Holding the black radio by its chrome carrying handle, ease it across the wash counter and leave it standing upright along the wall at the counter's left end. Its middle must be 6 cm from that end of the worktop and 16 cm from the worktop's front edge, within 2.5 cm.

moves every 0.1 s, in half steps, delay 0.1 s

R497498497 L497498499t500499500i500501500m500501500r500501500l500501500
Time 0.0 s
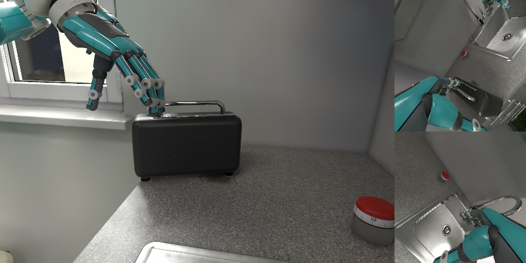C518 R479515312500600500598500482063t510492581i514569582m503570583r492570580l481569568e433478269 L451501379500600500402500518063t510508581i514431582m503430583r492430580l481431568e391482411

L500500500499496496500t500495501i500505501m500505500r500505500l500503502
L504504500497492493500t500493501i500506501r500505500
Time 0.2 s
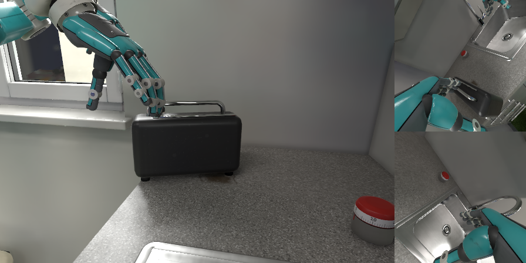C518 R479514312500600500598500482063t510492581i514569582m503570583r492570580l481569568e433478269 L451501379500600500402500518063t510507582i514432582m503431583r492431580l482432568e392482411

L515510505495488487500t500494500i500506500m500505500r500505500
R496500500 L525514510492482484500t500495500i500504500m500505500r500505500l500503501
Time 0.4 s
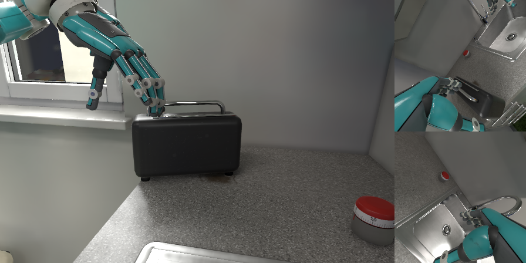C518 R479514312500600500598500482063t510492581i514569582m503570583r492570580l481569568e433478269 L453501379503600498401503515057t510502582i514436583m503435583r492434580l481434569e391482411

L530518512489478483500t500494500m500502500r500504500l500504502
L533520513488476481500t501475498i500512500m500508500
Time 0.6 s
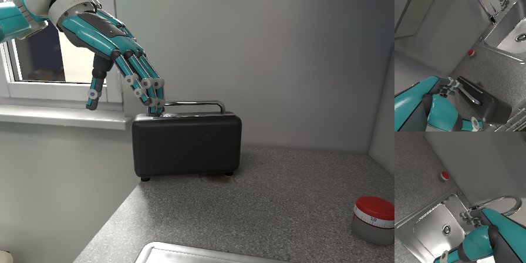C518 R479515312500600500598500482063t510492581i514569582m503570583r492570580l481569568e433478269 L456503381510599495401510507051t510499582i514439583m503438583r492438580l481436570e390482411

L533520513488476481500t500488500i500506500m500504500
L528518513486474480500t500506500i500498500m500501500
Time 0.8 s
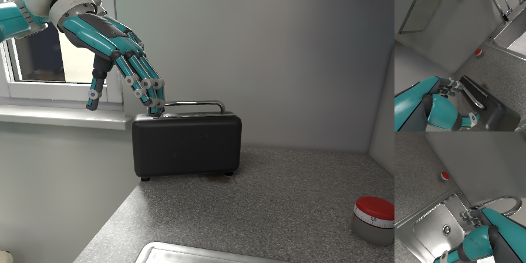C518 R479515312500600500598500482063t510492581i514569582m503570583r492570580l481569568e433478269 L460505382517598492401517498034t510487582i514445583m503441583r492439580l481438571e390482411

L524518512486472480500m500497500
L519516512486472480500m500498500
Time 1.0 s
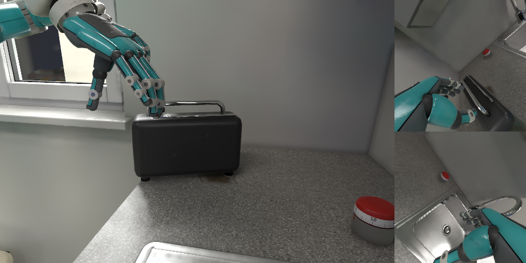C518 R479515312500600500598500482063t510492581i514569582m503570583r492570580l481569568e433478269 L464508384525596489404523487039t510491583i514442583m503441583r492439580l481438571e390482411

L517514511484472480500
L516512509484470480500
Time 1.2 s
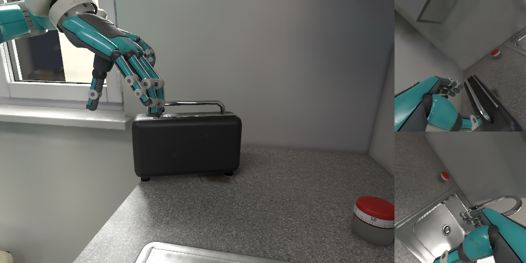C518 R479515312500600500598500482063t510492581i514569582m503570583r492570580l481569568e433478269 L466509385532594487407529476047t510497583i514440583m503440583r492439580l481438571e390483411

L514512508484468480500
L514510508485468482500
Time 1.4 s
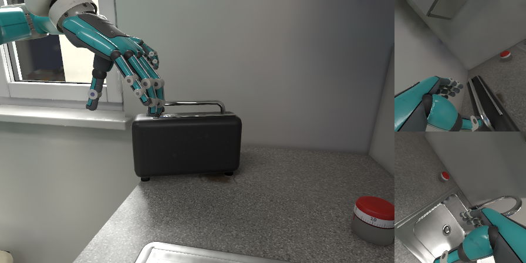C518 R479515312500600500598500482063t510492581i514569582m503570583r492570580l481569568e433478269 L468511386540590485413533465048t510498582i514440583m503440583r492439580l481438571e391484412

L514510508485468482500
L513510506485466484500
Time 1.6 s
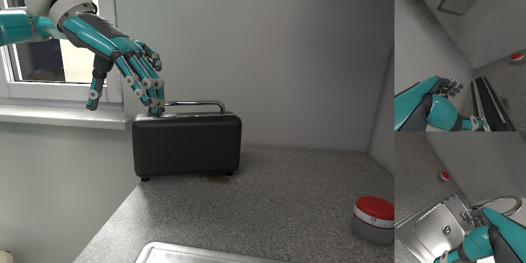C518 R479515312500600500598500482063t510492581i514569582m503570583r492570580l481569568e433478269 L470512387547587485419536453048t510498582i514440583m503440583r492439580l481438571e392486412

L513510506485464484500
L515508505486464486500
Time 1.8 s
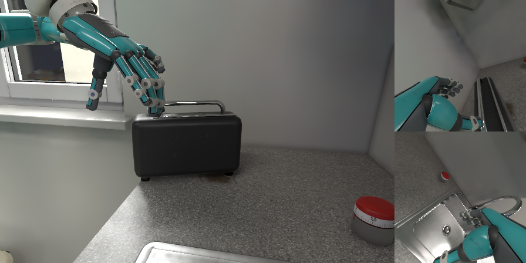C518 R479515312500600500598500482063t510492581i514569582m503570583r492570580l481569568e433478269 L472513388554583487428537441048t510498582i514440583m503440583r492439580l481438571e395487412

L517510504489464487500
L520510501489464489500
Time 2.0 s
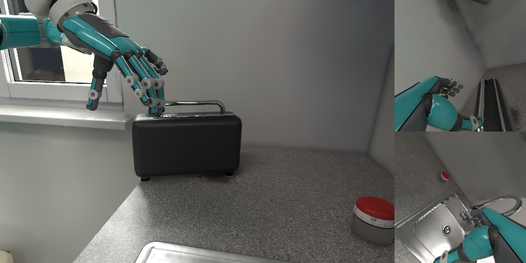C518 R479515312500600500598500482063t510492581i514569582m503570583r492570580l481569568e433478269 L474514389559580490438537431048t510498582i514440583m503440583r492439580l481438571e399489412

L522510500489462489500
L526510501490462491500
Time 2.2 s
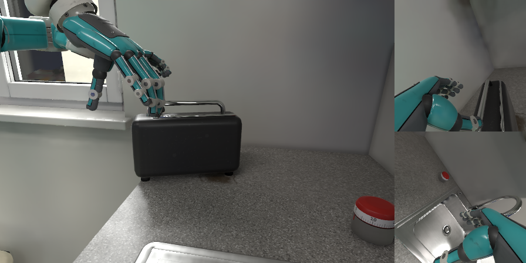C518 R479515312500600500598500482063t510492581i514569582m503570583r492570580l481569568e433478269 L477515389563577496450537422048t510498582i514440583m503440583r492439580l481438571e404491412

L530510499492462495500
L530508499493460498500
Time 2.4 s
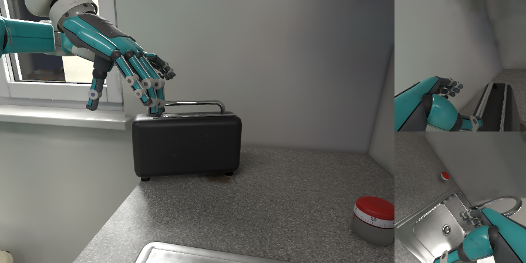C518 R479515312500600500598500482063t510492581i514569582m503570583r492570580l481569568e433478269 L480516390566575502462535414048t510498582i514440583m503440583r492439580l481438571e410494411

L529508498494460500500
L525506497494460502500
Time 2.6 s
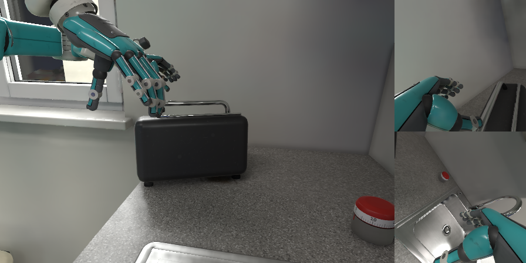C518 R479515312500600500598500482063t510492581i514569582m503570583r492570580l481569568e433478269 L483517390565575509475533409048t510498582i514440583m503440583r492439580l481438571e418497408

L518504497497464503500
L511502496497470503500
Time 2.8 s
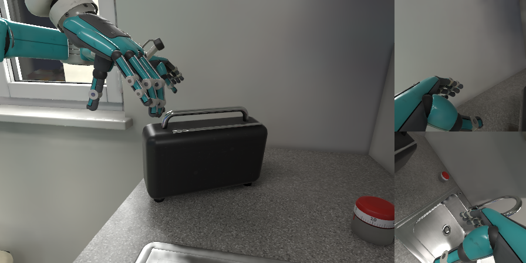C518 R479515312500600500598500482063t510492581i514569582m503570583r492570580l481569568e433478269 L486518390562576517488531406048t510498582i514440583m503440583r492439580l481438571e424499405

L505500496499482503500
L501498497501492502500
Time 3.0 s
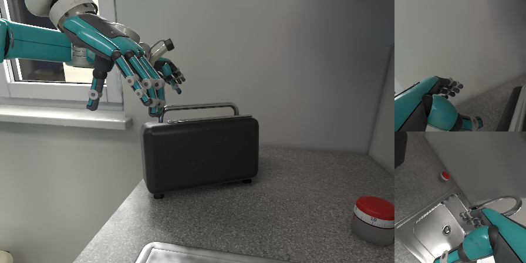C518 R479515312500600500598500482063t510492581i514569582m503570583r492570580l481569568e433478269 L488519390560577522497530405048t510498582i514440583m503440583r492439580l481438571e428501402

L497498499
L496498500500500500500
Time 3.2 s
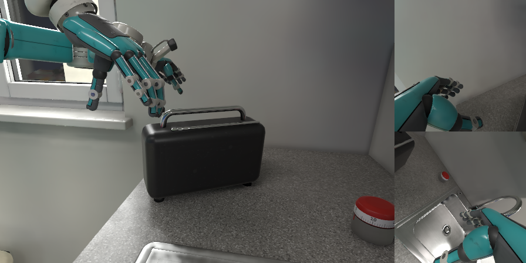C518 R479515312500600500598500482063t510492581i514569582m503570583r492570580l481569568e433478269 L488519390559577524499530405048t510498582i514440583m503440583r492439580l481438571e430501401

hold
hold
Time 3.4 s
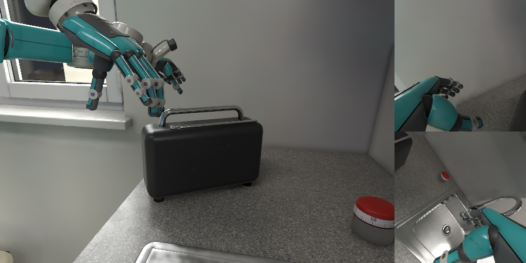C518 R479515312500600500598500482063t510492581i514569582m503570583r492570580l481569568e433478269 L488519390559578524499530405048t510498582i514440583m503440583r492439580l481438571e430501401

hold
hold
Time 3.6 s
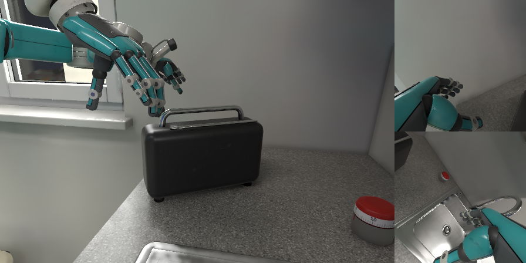C518 R479515312500600500598500482063t510492581i514569582m503570583r492570580l481569568e433478269 L488519390559578523498530405048t510498582i514440583m503440583r492439580l481438571e430501401

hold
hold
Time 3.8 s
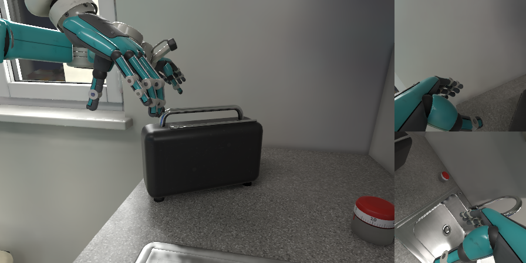C518 R479515312500600500598500482063t510492581i514569582m503570583r492570580l481569568e433478269 L488519390559578523498530405048t510498582i514440583m503440583r492439580l481438571e430501401

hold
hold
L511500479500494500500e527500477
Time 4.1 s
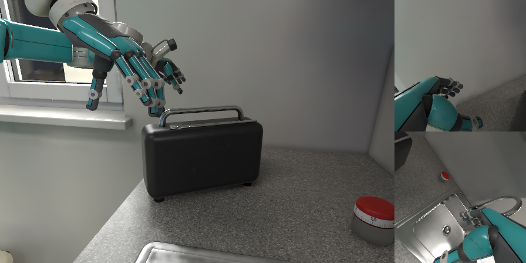C518 R479515312500600500598500482063t510492581i514569582m503570583r492570580l481569568e433478269 L488519390559578523498530405048t510498582i514440583m503440583r492439580l481438571e430501401

L525502458498488501500e550482457
L537502439500484500500e569458433
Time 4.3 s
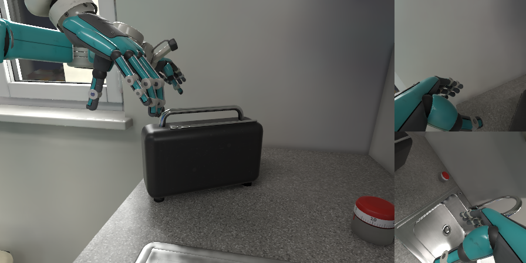C518 R478515312500600500598500482063t510492581i514569582m503570583r492570580l481569568e433478269 L489519389558578524500530405048t510498582i514440583m503440583r492439580l481438571e431501399

L542498435502480499500e566456421
L534498444501482497500e551472427
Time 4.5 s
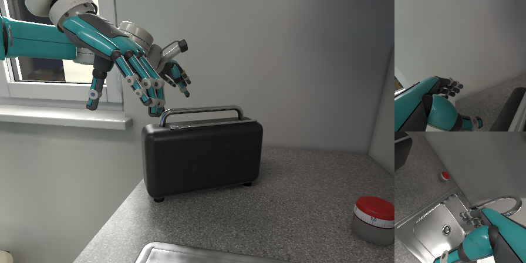C518 R479515312500600500598500482063t510492581i514569582m503570583r492570580l481569568e433478269 L493520383556578527505529405048t510498582i514440583m503440583r492439580l481438571e438497393

L522504457499486498500e535490440
L509504477
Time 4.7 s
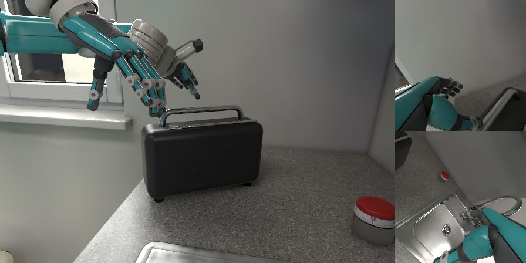C518 R479515312500600500598500482063t510492581i514569582m503570583r492570580l481569568e433478269 L497520377555577532512530405048t510498582i514440583m503440583r492439580l481438571e444493385

L499502492500498500500
L496500500
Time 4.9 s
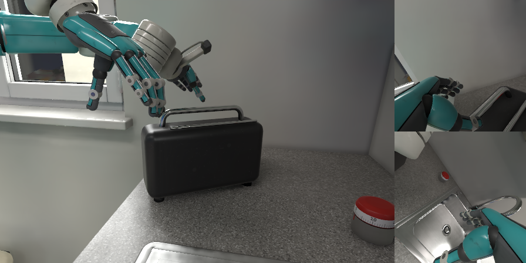C518 R479515312500600500598500482063t510492581i514569582m503570583r492570580l481569568e433478269 L499520374554577533515530406048t510498582i514440583m503440583r492439580l481438571e446493382

hold
hold
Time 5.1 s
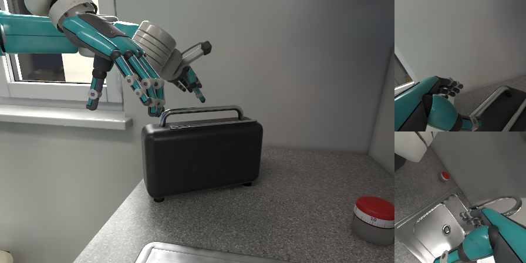C518 R479515312500600500598500482063t510492581i514569582m503570583r492570580l481569568e433478269 L499520374554577533515530406048t510498582i514440583m503440583r492439580l481438571e446493381

L497498497
hold
L494496496
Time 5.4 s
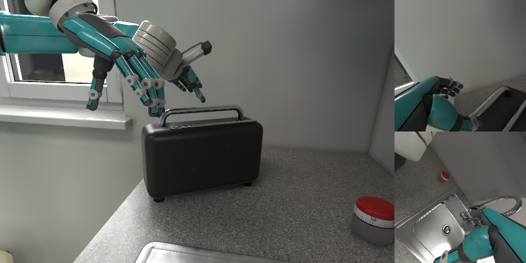C518 R479515312500600500598500482063t510492581i514569582m503570583r492570580l481569568e433478269 L499520374554577533515530406048t510498582i514440583m503440583r492439580l481438571e446493381

hold
L495498498
